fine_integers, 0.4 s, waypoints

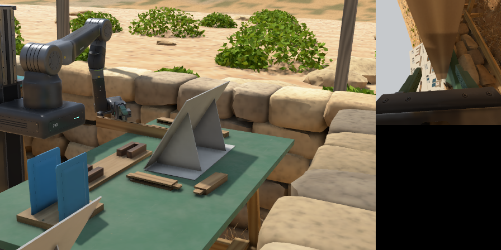R 228 336 33, 69 -71 -10, 0 14 -99, 72. Base. Camera 1304 -1474 615, -38 88 -27, 91 41 4
22775,33627,3322,-6606,18788,-16304,7193,0,0,0

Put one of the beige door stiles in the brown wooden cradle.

23705,35869,6975,-3898,22147,-11100,7193,22,9,-2
